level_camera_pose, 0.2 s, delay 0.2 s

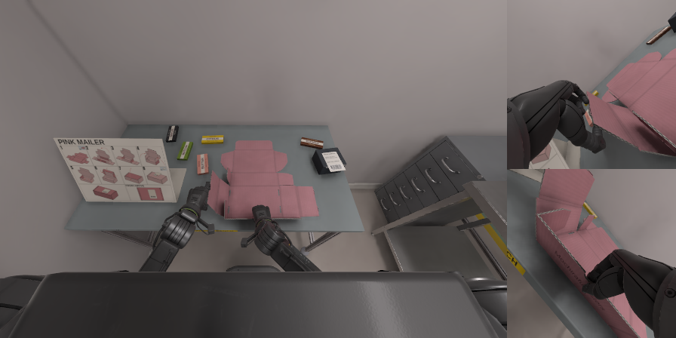R 17 682 224, 2 99 13, -21 -13 97, 0, tips 13 32 105, 17 43 106, 3 41 103, -10 37 101, -23 40 92. L -171 592 277, 5 91 42, -11 43 -90, 28, tips 13 -11 91, 13 -67 92, 5 -37 62, -8 -33 55, -18 -33 50. Base. Head 0 56. Camera 736, 0 83 56, 100 0 0
R504671306502599513479487597000t500500500i500500500m500500500r500500500l500500500 L457648319505591542489543410028t500500500i500500500m500500500r500500500l500500500 B500500500 E500500

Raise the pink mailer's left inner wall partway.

R504673306502599512479489597000t504530484i499483492m501496498r500498499 L475645320505591542489542410028t501500499r501500500
